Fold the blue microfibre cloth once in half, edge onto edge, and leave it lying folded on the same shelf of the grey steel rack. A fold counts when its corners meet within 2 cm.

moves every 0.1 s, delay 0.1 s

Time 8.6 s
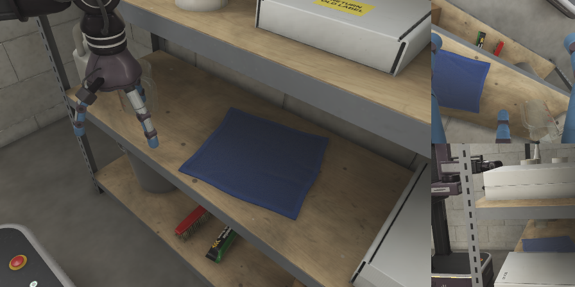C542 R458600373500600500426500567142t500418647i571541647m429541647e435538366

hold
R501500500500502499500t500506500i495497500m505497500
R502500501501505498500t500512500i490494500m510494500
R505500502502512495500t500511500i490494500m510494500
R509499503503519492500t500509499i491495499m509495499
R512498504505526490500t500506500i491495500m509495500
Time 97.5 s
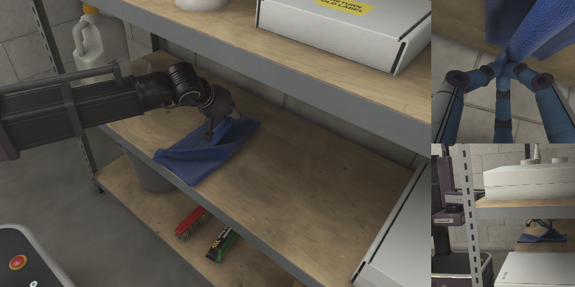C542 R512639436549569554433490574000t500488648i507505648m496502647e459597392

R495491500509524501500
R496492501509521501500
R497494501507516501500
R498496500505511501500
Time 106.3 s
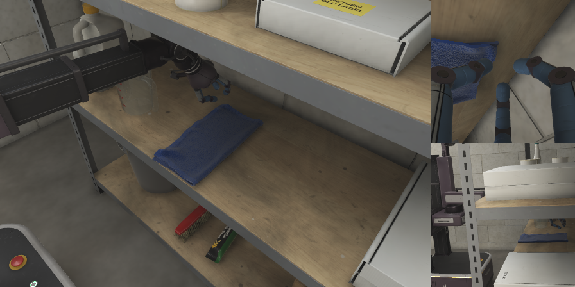C542 R503646470546580538558440556029t500477647i520512647m481511646e455597431

R487501463497499499500t500505500
R480502449496499499500t500505500i496497500m504498500
R472503438495499499500t500504500i496497500m504498500
R465504434495499500500t500502499i497498499m502499499
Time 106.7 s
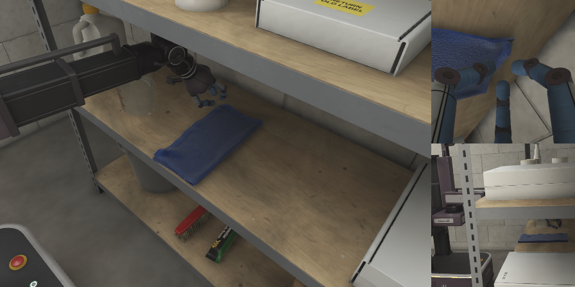C542 R499647458547581536557441558019t500483647i516509647m485509646e449597419

R458505435495500502500t500506498i493496497m507496497
R452506439495501503500t500501500i499500500m501500500
R448508442495502505500t500503499i496498498m504498499
R446510446494503507500t500498501i502501502m498501502
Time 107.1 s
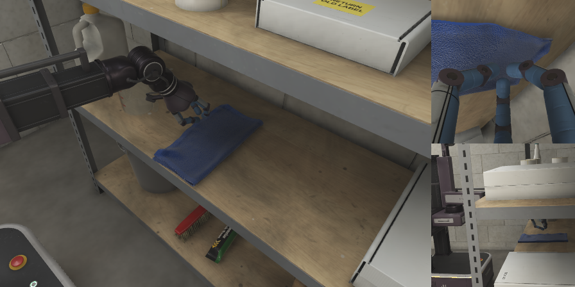C542 R485648437545583532557446561010t500487646i511507645m489507645e435597402

R451515453492503512500
R460519462489502517500
R474521475486501522500
R487520486484501525500
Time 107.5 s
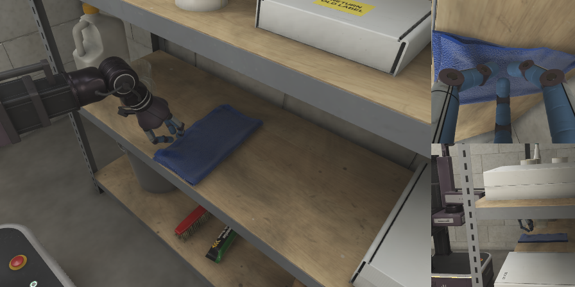C542 R468654421531593521567463565013t500485646i513507647m488507647e428597394

R496515495484500524500
R500510499486500520500
R501505500490500515500
R501502501493500510500
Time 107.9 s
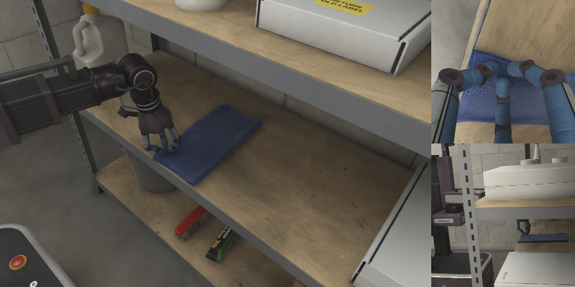C542 R467658419510599506572488568013t500485646i513507647m487507647e441597402

hold
hold
hold
hold
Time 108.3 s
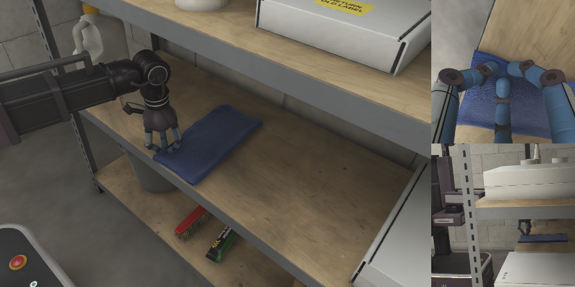C542 R467658419503600502573496568013t500486646i513507647m487507647e444597404

R500499499504500502500
R501499498509500503500
R501497495516500503500
R501494494521500502500t500497500i502501500m497501500
